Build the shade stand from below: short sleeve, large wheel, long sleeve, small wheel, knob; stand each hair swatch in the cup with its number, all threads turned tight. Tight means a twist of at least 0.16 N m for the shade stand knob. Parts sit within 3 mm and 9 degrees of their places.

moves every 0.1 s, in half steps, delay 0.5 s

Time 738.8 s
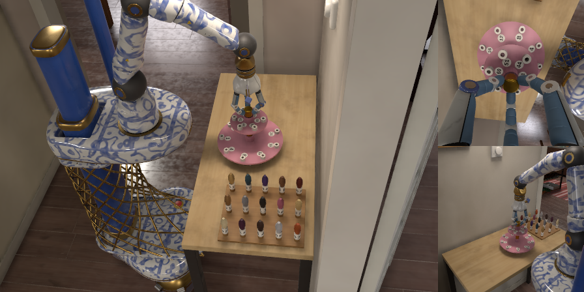C547 R502771538500600500413500550025t500479646i518511646m483510646e433668541

R499498499500608500500t500516492i479488488m520488488
R499498499501608501500i479487488
R500498500501606501500
R500498500500608500500
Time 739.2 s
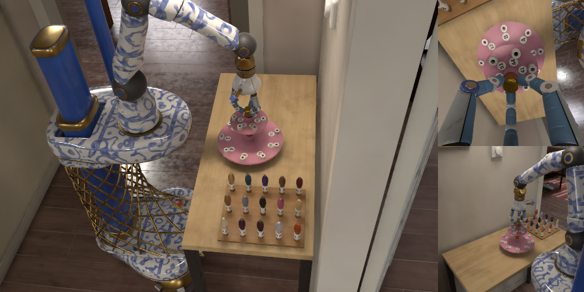C547 R503771538500600500455500589024t500479646i517510646m483510646e433668543

R497498500500608500500
R497498500500608500500
R497498500501606501500
R499498501500608500500
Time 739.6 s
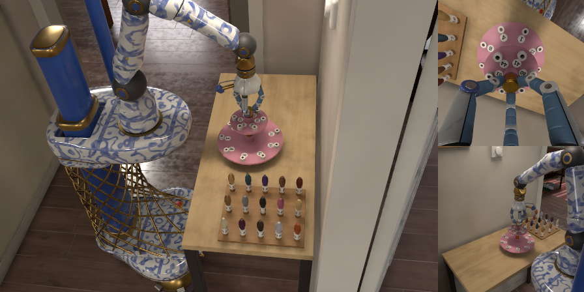C547 R503771538500600500531500595024t500480646i517511646m483509646e433668544

R499498501500608500500
R499498501500608500500
R499498501503606500500
R499498501501606499500
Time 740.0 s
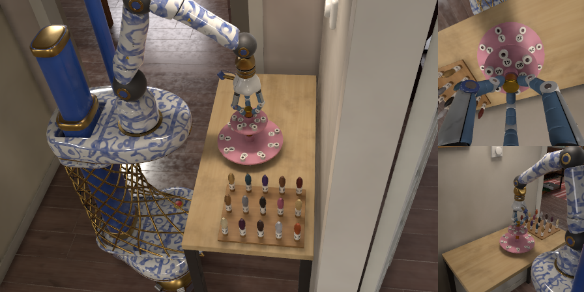C547 R503771538500600500589500545024t500480646i517511646m483510646e433667546

R499498501500608500500
R499498501501608501500
R499498501501608501500
R499498501500606500500
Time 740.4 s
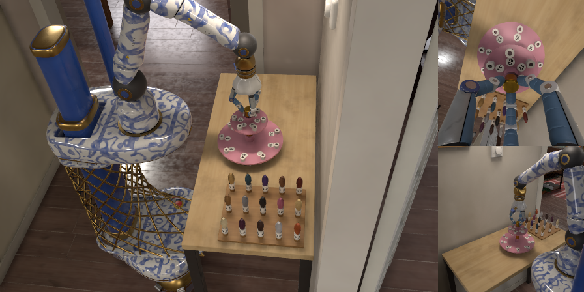C547 R503771538500600500595500469024t500480646i517511646m483510646e433667547

R500498503500608500500
R500498503500608500500
R501498501500606500500
R501498501500608500500e499500499
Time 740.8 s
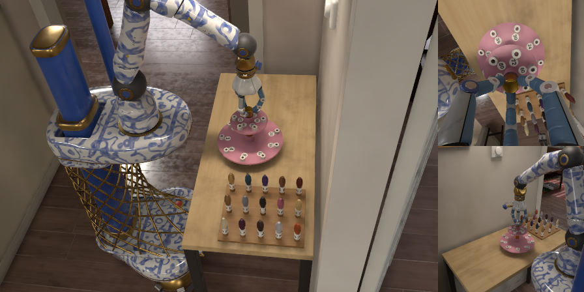C547 R502771538500600500546500411024t500480646i517510647m484510646e433667549

R500498500501608499500
R500498500501606499500t500513494i483489490m516489490
R501498501500592500500t500505498i493496497m506496497
R501498501500572500500t500499500i500501500m500501500
